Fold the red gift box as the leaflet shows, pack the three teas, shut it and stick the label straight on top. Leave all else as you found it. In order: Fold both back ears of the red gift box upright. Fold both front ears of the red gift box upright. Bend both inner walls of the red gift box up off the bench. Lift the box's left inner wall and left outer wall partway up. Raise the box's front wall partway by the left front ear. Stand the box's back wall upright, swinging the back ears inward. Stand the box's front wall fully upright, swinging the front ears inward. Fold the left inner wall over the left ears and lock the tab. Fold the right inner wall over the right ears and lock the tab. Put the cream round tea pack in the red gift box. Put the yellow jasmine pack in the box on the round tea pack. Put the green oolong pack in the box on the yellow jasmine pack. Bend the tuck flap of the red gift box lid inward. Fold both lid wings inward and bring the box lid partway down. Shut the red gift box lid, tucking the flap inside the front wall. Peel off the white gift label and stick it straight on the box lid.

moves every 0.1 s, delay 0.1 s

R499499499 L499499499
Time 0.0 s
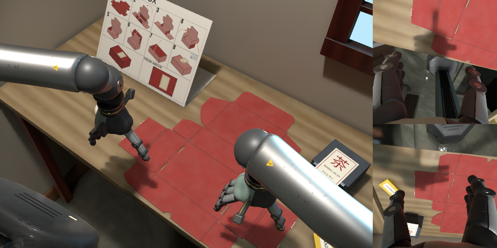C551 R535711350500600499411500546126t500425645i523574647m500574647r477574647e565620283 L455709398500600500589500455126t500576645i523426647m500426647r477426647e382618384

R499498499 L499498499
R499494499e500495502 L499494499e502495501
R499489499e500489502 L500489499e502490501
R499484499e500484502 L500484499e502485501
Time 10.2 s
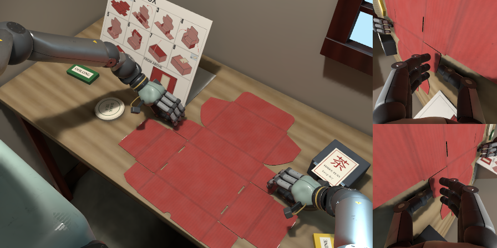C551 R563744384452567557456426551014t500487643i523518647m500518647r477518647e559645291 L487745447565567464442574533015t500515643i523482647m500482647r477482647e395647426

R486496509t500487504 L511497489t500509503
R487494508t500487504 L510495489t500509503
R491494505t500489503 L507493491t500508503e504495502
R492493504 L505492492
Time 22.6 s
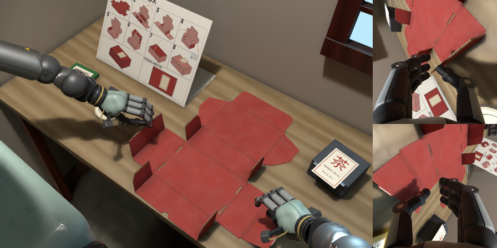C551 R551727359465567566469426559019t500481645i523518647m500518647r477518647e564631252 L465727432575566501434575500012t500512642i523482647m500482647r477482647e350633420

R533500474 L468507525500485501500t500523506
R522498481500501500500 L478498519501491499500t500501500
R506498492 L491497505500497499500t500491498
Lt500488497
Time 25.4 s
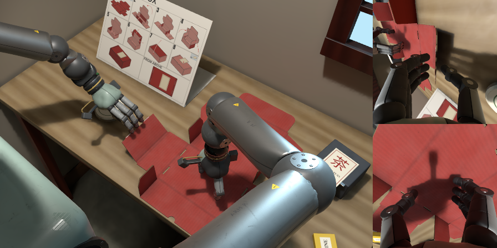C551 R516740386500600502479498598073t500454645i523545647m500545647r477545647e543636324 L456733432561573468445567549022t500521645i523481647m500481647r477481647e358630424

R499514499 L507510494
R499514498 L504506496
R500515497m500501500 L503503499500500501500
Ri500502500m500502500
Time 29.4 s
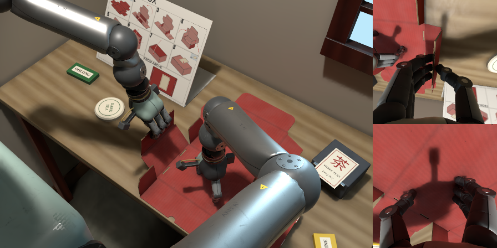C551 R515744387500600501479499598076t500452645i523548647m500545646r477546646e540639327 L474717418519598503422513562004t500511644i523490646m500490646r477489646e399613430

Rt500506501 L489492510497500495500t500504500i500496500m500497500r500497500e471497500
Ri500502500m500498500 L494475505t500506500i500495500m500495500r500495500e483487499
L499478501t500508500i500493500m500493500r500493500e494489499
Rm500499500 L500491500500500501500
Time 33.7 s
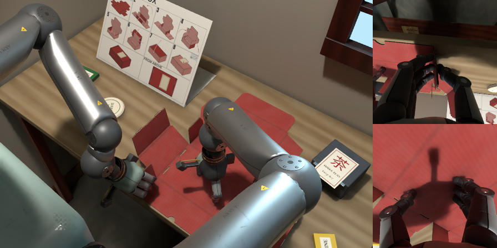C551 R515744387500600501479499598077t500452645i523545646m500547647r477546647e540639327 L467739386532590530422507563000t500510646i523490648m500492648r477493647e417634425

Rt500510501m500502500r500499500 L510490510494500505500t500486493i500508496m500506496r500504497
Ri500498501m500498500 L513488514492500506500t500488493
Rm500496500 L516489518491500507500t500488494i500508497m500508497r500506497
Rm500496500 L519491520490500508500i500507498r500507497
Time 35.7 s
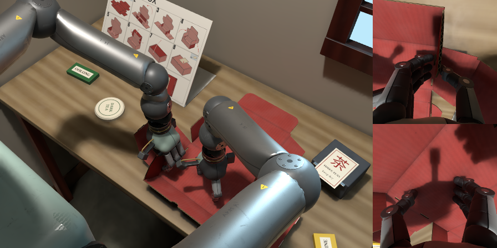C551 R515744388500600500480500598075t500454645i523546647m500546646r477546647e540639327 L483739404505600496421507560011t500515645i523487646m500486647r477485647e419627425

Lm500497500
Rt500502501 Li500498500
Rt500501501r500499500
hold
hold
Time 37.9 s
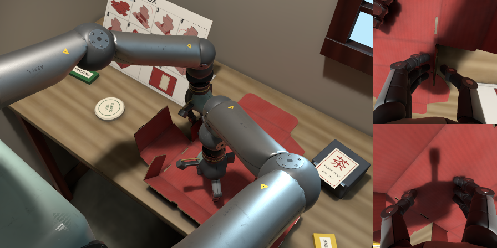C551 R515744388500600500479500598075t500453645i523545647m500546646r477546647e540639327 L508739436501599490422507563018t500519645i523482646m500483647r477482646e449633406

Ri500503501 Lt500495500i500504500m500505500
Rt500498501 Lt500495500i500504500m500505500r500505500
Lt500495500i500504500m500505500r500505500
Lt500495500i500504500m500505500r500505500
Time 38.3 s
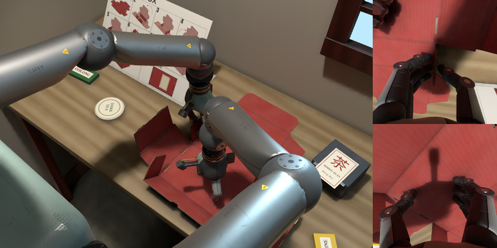C551 R515744388500600501479499598075t500453645i523545647m500546646r477546647e540639327 L508739436501599490422507563007t500514645i523487646m500489647r477487646e449633406

Rt500497501i500504500 Lt500495500i500504500m500505500r500505500
Lt500495500i500504500m500505500r500505500
Lt500501500i500504500m500501499r500505500
Li500504500m500500499r500500499
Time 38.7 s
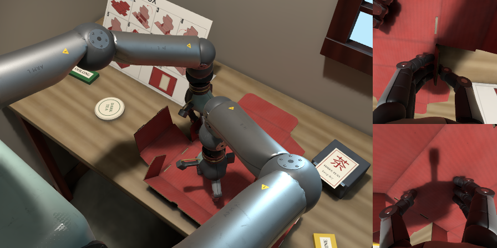C551 R515744388500600501479499598075t500453645i523545646m500546646r477546647e540639327 L508739436501599490422507563000t500510645i523491646m500492648r477492647e449633406

Lt500496499i500500499m500504499r500502499
Ri500505501m500501501 Lt500490496i500502499m500506498r500503498
Lt500486494i500503498m500508497r500506498
Rt500496502 Lt500485493i500505498m500509496r500507497
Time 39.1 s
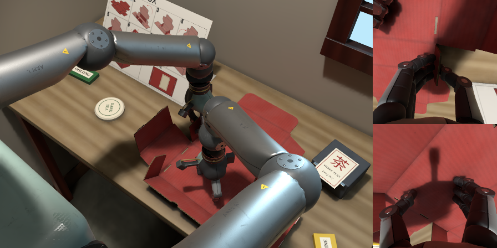C551 R515744388500600501479499598075t500453645i523545646m500546646r477546647e540639327 L508739436501599490422507563000t500510645i523493646m500493647r477492647e449633406

Rm500501500 L496499497501499500500
L495495493503500498500t500487494i500505498
L491491489505500496500
L488488484507500495500e463485529
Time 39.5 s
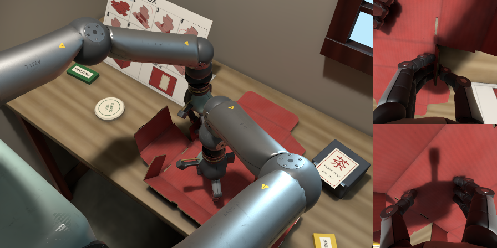C551 R515744388500600500479500598075t500453645i523545647m500546647r477546647e540639327 L507738435503600492422507563000t500509645i523493646m500493647r477493646e445630409

Ri500506500 L486489481507500494500e463489525
L486490479507500494500e467492520
Rt500497500 L485495477507500494500e472494515
Rr500499500 L485499476507500494500i500507497m500510496r500504499e475499512
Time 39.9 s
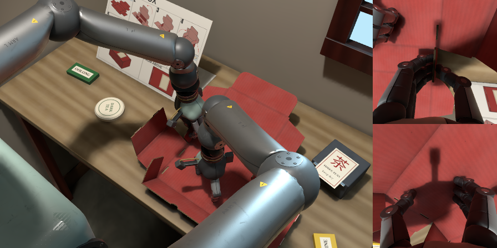C551 R514744388500600500478500598077t500451646i523546646m500546646r477546647e539639327 L502734429512599504423507563000t500509645i523492646m500493647r477494646e429625421

L485505476507500494500e479503509
L485510478506500495500
Rt500498501 L487512482504501497500
Ri500505501 L489514485502501499500
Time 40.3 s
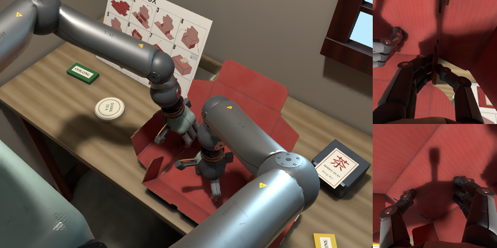C551 R514744388500600501478499598077t500451645i523546646m500546646r477546646e539639327 L497734421521597515423507564000t500509645i523491647m500493647r477495646e420624425

L493515489i500509496r500502500
Rt500499501 L496515493
Ri500505501 L499512496
L501510498
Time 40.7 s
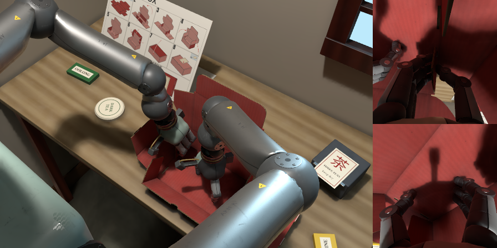C551 R514744388500600501478499598077t500452645i523546647m500546646r477546647e539639327 L493738417523596517423507564000t500508644i523491647m500493647r477494646e418627425

hold
Lt500489495i500511495m500511495r500503499
Rr500501500
Rr500501500
Rm500500501r500501500 L501505500500500500500
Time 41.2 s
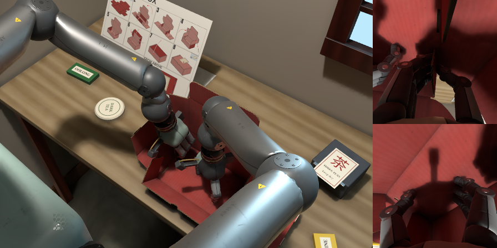C551 R514744388500600501478499598077t500452645i523547647m500547647r477546647e539639327 L493740417523596517423507564000t500508644i523490647m500493647r477495646e418628425

R502506495r500501500
R503494494t500499500i500502500m500499500r500499500
R503474491505501504500t500502500i500495500m500494500r500495500
R500453489510501510500t500507499i500490499m500492499r500492500
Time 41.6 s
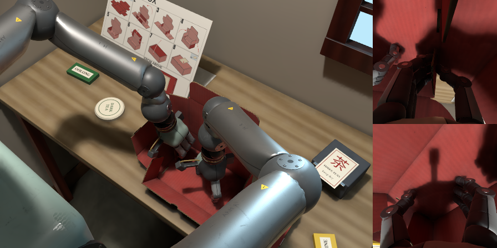C551 R515743386500600501478499598077t500452646i523550647m500547647r477546647e541638326 L493740417523596517423507564000t500508644i523491647m500494647r477495646e418628425

R498447483514501516500t500511500i500489500m500490500r500489500
R497448479517501521500i500489500m500489500r500488500
R496457475519501524500t500509500i500489500m500488500r500488500
R496466472521501527500t500510500i500488500m500488500r500488500
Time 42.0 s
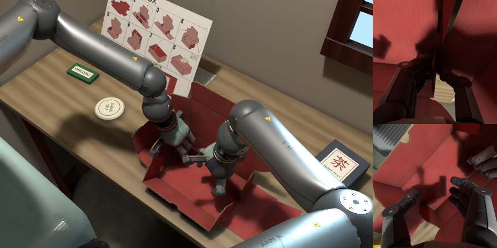C551 R514722381479596520483477596059t500460645i523538647m500537647r477536647e558633302 L494740417523596517423507564000t500509644i523491646m500494647r477494647e418628425

R496475470523501529500t500511500i500488500m500488500r500489500e512515407
R496481468524501530500t500512500i500489500m500495500r500495500e501516412
R496487469525501530500t500506500i500495500m500495500r500495500e492518426
R496495472524501529500t500506500i500496500m500497500e488519446
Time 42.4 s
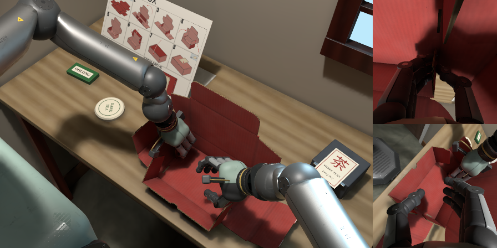C551 R511710369445569548502444583036t500471645i523525647m500524647r477524647e564638263 L494740417523596518423507564000t500509644i523491646m500494647r477494647e418628425

R497513483517500519500t500508498i500496499m500495499r500495499
R497530494508500508500t500502500i500499500m500499500r500499500
R497531503t500501500m500499500
R499524505
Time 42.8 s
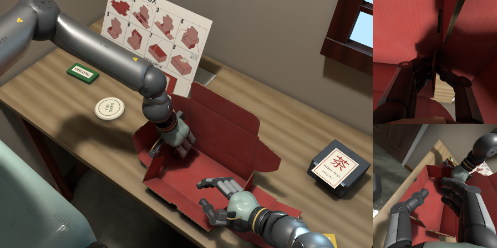C551 R510714362430538561520429567025t500478645i523521646m500521646r477520646e560646250 L494740417523596518423507564000t500509644i523492646m500494647r477494647e418628425

R500513503
hold
R499500500
Lt500489496
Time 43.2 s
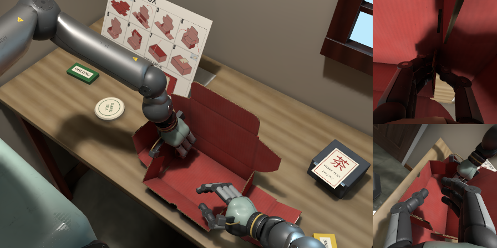C551 R510721363430537561521429567026t500477645i523521647m500521647r477521647e560650253 L494740417523596518423507564000t500509644i523492646m500494647r477494647e418628425

hold
R500504503500502499500
R502509506500504499500
R510509513496505507500
R519506521492506516500
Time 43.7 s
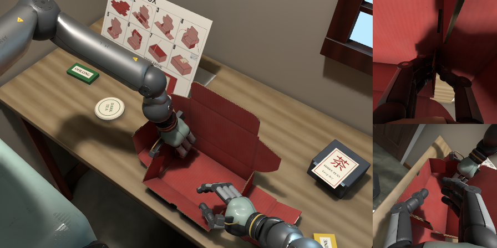C551 R510722364432538563522428566026t500477645i523521647m500521647r477521647e559651253 L494740417523596518423507564000t500509645i523492646m500494647r477494647e418628425

R521504522491505519500
R519508519491504519500
R515511517491504517500
R513513514491503514500
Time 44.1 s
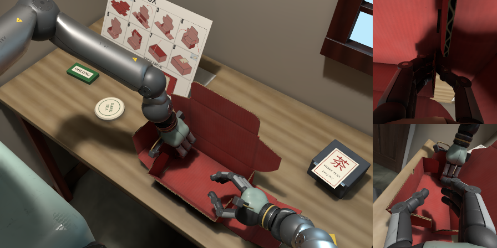C551 R518723373428529564544447573025t500478645i523521647m500521647r477521647e558657262 L494740417523596518423507564000t500509645i523492646m500494647r477494647e418628425

R511514512491503512500
R509515510491504511500
R507514508492503509500t500497500
R505513506493503508500t500501500i500499500m500499500r500499500
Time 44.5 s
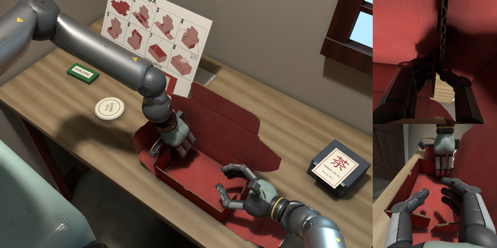C551 R524726379426526563555469577024t500479645i523521647m500521647r477521647e556661270 L494740417523596518423507564000t500509645i523492646m500494647r477494647e418628425

R502509503497502505500
R500507500t500506498i500497499m500497499r500497499
Rt500512496i500494498m500494498r500494498
Rt500515495i500492498m500493498r500493498
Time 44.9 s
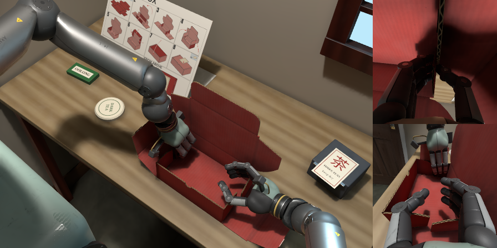C551 R525728382426525563559479578023t500480645i523520647m500520646r477520646e555662274 L494740417523596518423507564000t500509645i523492646m500494647r477494647e418628425

R499507499t500511496
Rt500505499i500497500
Rt500498501m500500501r500498500
Rt500495502i500502501m500502501r500500501
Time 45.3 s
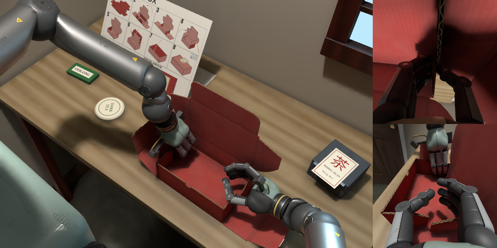C551 R526728382427525563559478577005t500491641i523513645m500513645r477515645e555662274 L494740417523596518423507564000t500509645i523492646m500494647r477494647e418628425

Rt500493503i500503501m500503501r500501501 Lt500491497i500508496m500509496r500503499
Rr500501501 L500503497t500496499i500503499m500504499r500501500
Rt500494502m500502501 L502501496t500501500i500499500m500499500r500499500
Ri500502500r500501500
Rr500501500 Lm500499500r500498500
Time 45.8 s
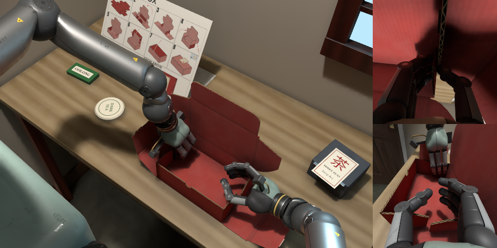C551 R526728382427525563559478577013t500486644i523516646m500516646r477516646e555662274 L494740417523596518423507564000t500510645i523491647m500493647r477494647e418628425

Rt500497501m500501500 Lt500500499i500500499m500499500
Rt500497501 Lt500501499i500498500m500497500r500497500
Ri500501501 Lt500505499i500494500m500493500r500493500
Lt500510500i500490500m500490500r500489500
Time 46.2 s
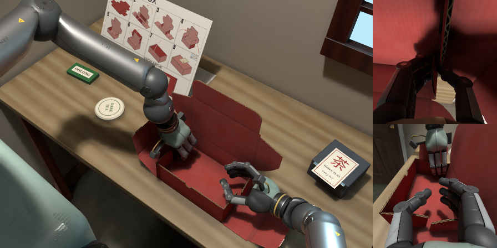C551 R526728382427525563559478577016t500484644i523517646m500517646r477518646e555662274 L494740416523596517423507564003t500512645i523489646m500492647r477492647e419629425

L500499500t500509500i500493500r500491500
Lt500505500i500497500
Lt500501500
L499499500t500501500i500499500m500498500r500498500
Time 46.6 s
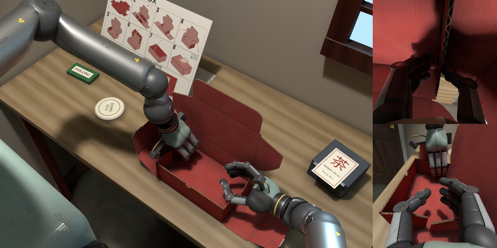C551 R526728382427525563559478577017t500483644i523518647m500517646r477519646e555662274 L495740416523596517424507564020t500520645i523482647m500483647r477483647e419629425

L498491498t500504500i500496500m500495500r500495500
L495480495t500507500i500492500m500492500r500492500e496486503
Rt500498500 L490464494497502495500t500510500i500490500m500490500r500490500e474479510
L485452495494505488500t500512500i500489500m500489500r500489500e447475516
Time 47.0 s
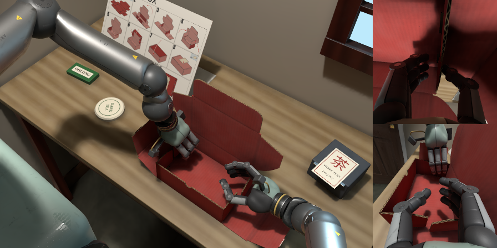C551 R526728382427525563559478578017t500483645i523518647m500517646r477519646e555662274 L494736415523596517424507564027t500523645i523479647m500478647r477478647e418626426

L480452501491507481500t500512500i500489500m500489500r500489500e425479515
L478456506488508476500i500492500e407492507
L476462512486509475500e407499497
L471471524482510477500e416511488
